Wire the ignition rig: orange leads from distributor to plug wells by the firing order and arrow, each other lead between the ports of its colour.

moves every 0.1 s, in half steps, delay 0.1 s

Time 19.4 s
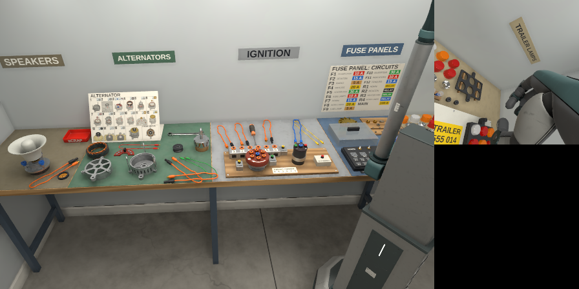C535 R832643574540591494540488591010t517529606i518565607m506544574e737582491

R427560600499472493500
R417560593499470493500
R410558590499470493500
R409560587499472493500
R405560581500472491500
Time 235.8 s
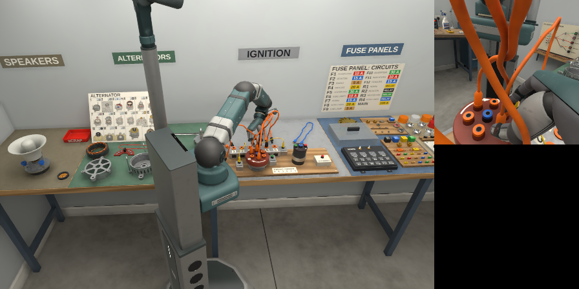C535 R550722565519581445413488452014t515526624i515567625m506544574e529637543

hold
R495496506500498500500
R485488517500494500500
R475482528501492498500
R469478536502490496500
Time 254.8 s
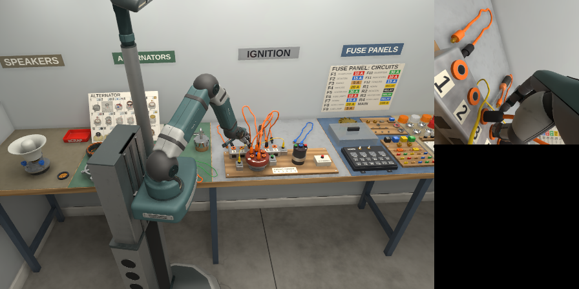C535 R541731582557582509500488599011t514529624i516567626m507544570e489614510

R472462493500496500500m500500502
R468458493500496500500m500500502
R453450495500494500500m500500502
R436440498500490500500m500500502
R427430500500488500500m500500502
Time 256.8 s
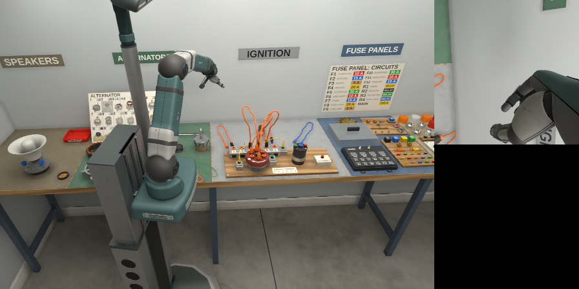C535 R503659615561575528458500591014t515527624i515567626m506544574e462590495

hold
B503500500
B507500501
B513500502
B519500503
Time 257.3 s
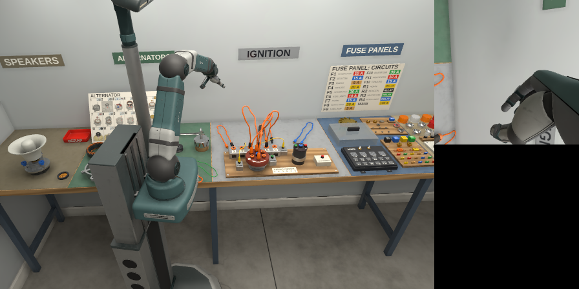C535 R505659614561574528458500591014t515527624i515567626m506544574e463590494

B524500504
B529500505
B533500506
B538500506
B543500507
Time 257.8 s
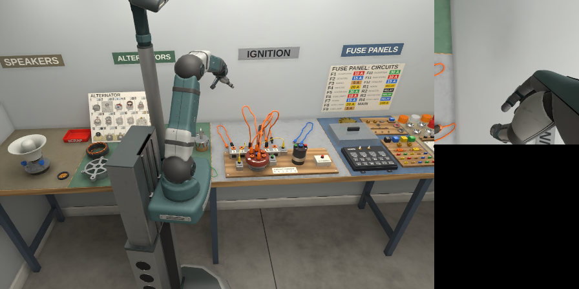C535 R517659613560574529456500590014t515527624i515567626m506544574e477590493

B547500508
B551500508
B555501509
B558501510
B561501508
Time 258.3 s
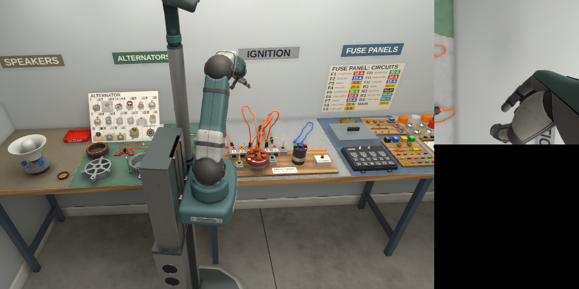C535 R539659612559574531453500588014t515527624i515567626m506544574e502590490

B564500508
B567501509
B569501511
B571501511
B571501510
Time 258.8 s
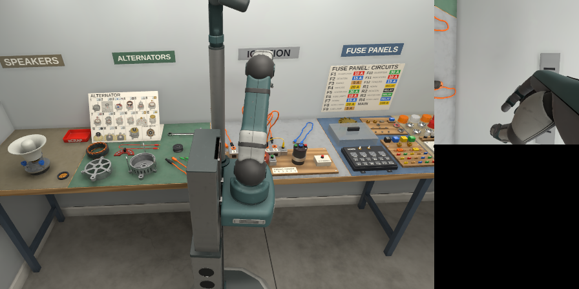C535 R570659612558574533450500587014t515527624i515567626m506544574e536590488

B572501511
B573501510
B574501510
B573501510
B572501511
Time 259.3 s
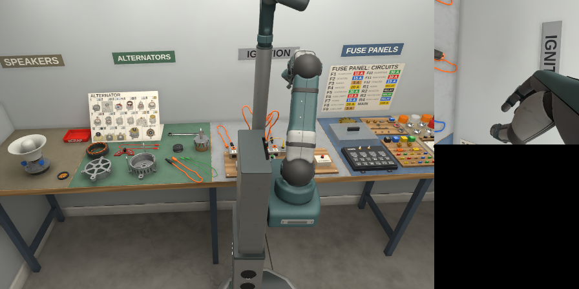C535 R604659612556574536446500584014t515527624i515567626m506544574e575590488

B571501511
B569501510
B567500509
B566500509
B563501511
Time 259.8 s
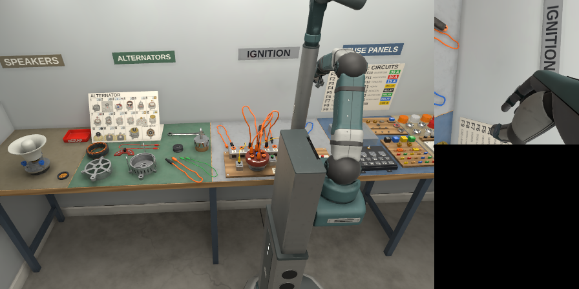C535 R636659614555574538443500582014t515527624i515567626m506544574e612590489

B560501511
B556500508
B553500507
B550500508
B546500508
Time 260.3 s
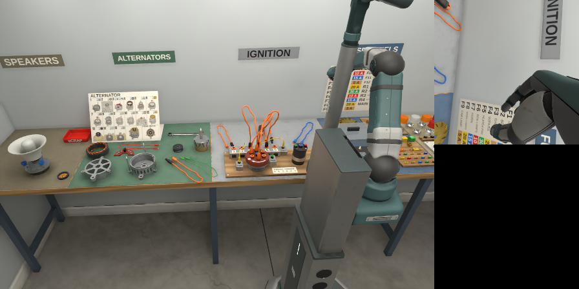C535 R661659617554575540440500580014t515527624i515567626m506544574e643590491

B540500507
B536500506
B531500505
B526500504
B521500504
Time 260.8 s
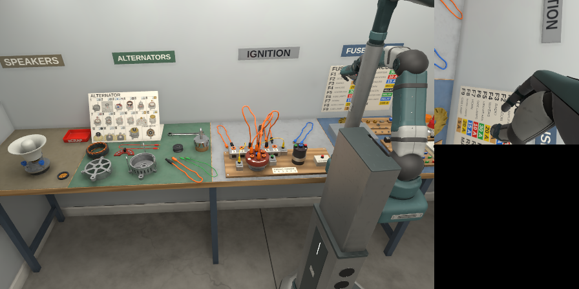C535 R678659619553575541439500579014t515527624i515567626m506544574e663590493

B516500503
B511500502
B506500501
B503500503
B504500511
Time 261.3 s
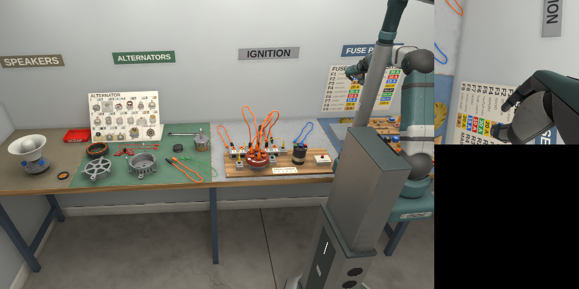C535 R683659620552575541438500578014t515527624i515567626m506544574e671590494

B507500523
B512501535
R500500500 B516501546
B519501554
R498500499 B521501561
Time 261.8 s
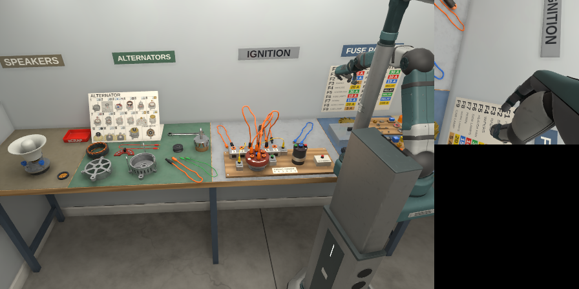C535 R667659623547574548429500570014t515527624i515567626m506544574e671590496

B524502568
B525502573
B526502575
B527502575
R498500499 B527502575
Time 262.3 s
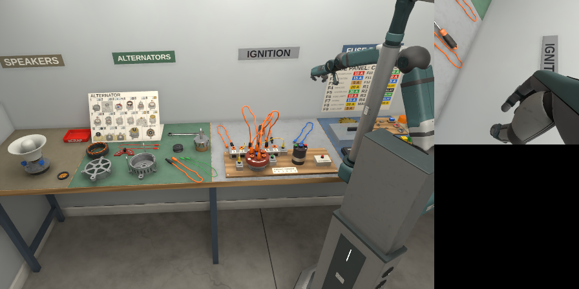C535 R632659623532575559412500548014t515527624i515567626m506544574e671590502

B526502573
B524502570
B522502564
R500500500 B519502556
B516501546
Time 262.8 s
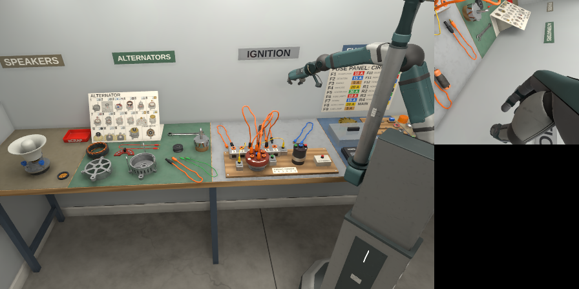C535 R600659614515575565403500523014t515527624i515567626m506544574e669590507

B513501537
R500498500 B510501528
B506501517
R502500501
R503500499
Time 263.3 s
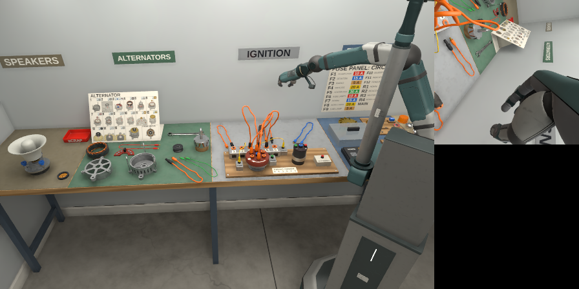C535 R588659609508575566401500512014t515527624i515567626m506544574e668590510

hold
hold
hold
R497544507499502502500t501501500i500498500 B500500500
R490590515496504503500
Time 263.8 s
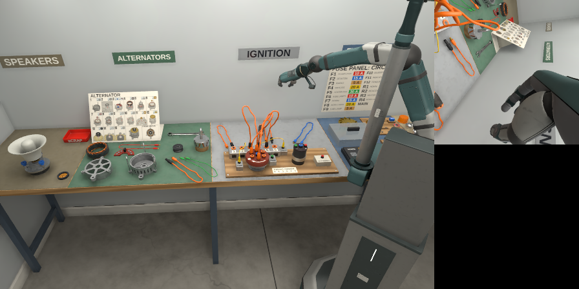C535 R588660609508574566401500513014t515527624i515567626m506544574e668590510

R484612519496504503500
R483616516498502504500
R485618513498502504500
R485616513498502504500
R484618515497500501500
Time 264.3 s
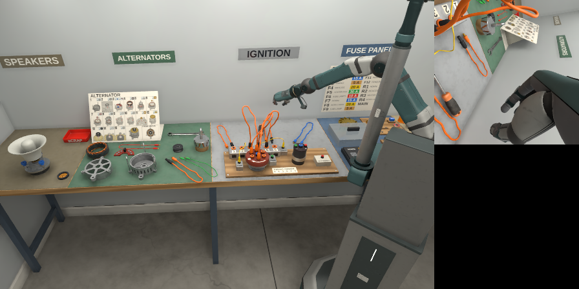C535 R584692613508577564401498516012t515527624i515566626m506544574e659600521

R486618515497500496500
R488616516498498495500
R490616515498498495500
R492616512
R492612507503498499500
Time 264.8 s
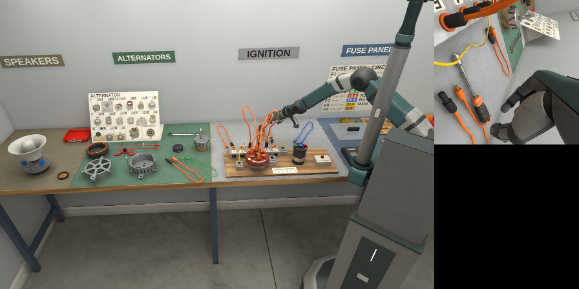C535 R581724618511578562401502515012t515527624i515566626m506544574e648620533

R495596502504498502500
R496574498503500504500
R496540498
R499512497502498501500
R499500497
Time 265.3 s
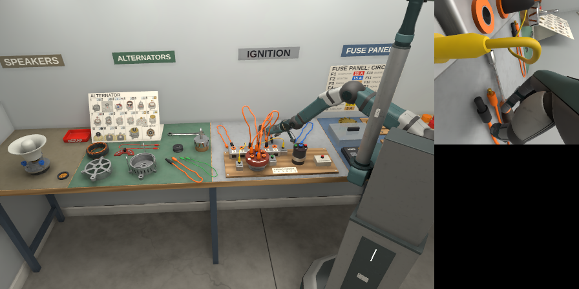C535 R580744619510577563401500515012t515527624i515566626m506544574e643637539

hold
hold
hold
R502516501
R502534501
R502536501
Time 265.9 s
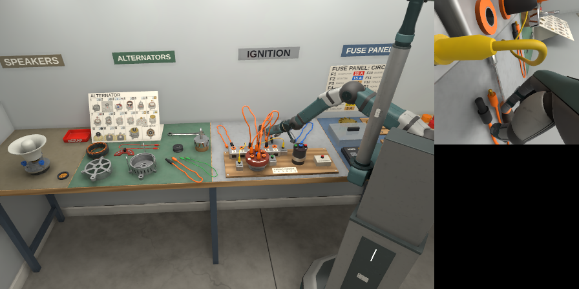C535 R580745619510577564401500514012t515527624i515566626m506544574e643638539

R502526501
R500512500
hold
R500504500500500500500i500501500
Ri500502500
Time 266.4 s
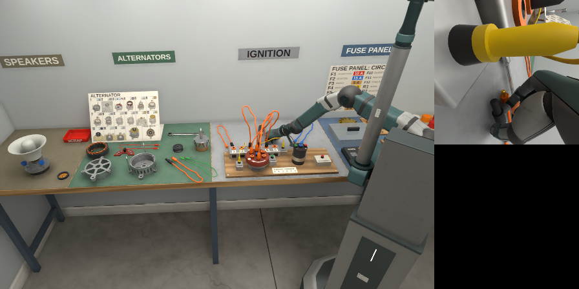C535 R580751619509576564401500515012t515527624i515565626m506544574e642643540

R503504499t500505500i501495500
R503506499
R502508501t500505500
R500506500498500499500i500499500
Rt500504499i501496499m500500499
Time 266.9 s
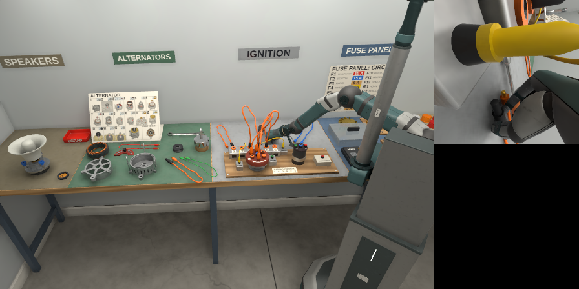C535 R580751619509576564401499515007t515531625i515561626m506544574e642643540

R503506499t500508497i501492497m500500497
Rt501508497
Rt501509498i501491498m500500497
Rt501509498i501492498m500500497
Rm500500497
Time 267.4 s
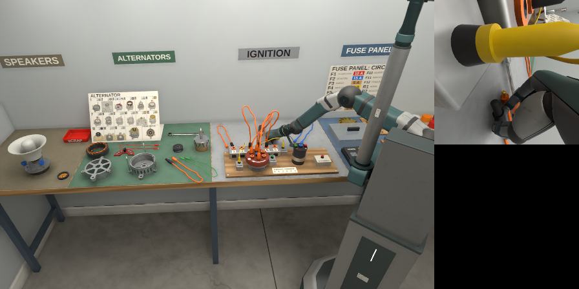C535 R580751619509577564401499515006t515531624i516559625m506544572e642643540

R500494500496502500500m500500497
R500484500491506500500
R499476502481512502500t501508498i501493498m500500497
R498478504472522507500t501505499i501496499m500500497
R497484505465530512500m500500498
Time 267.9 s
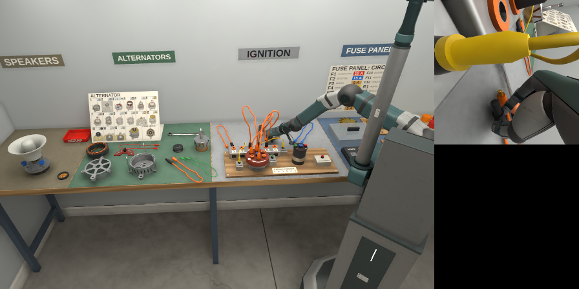C535 R580749619512581557402500520006t515531624i516559626m507544568e643641539

R497492507463538513500m500500501
R497496510461544517500
R501496512464548520500
R505498513466552524500
R506498514469556527500
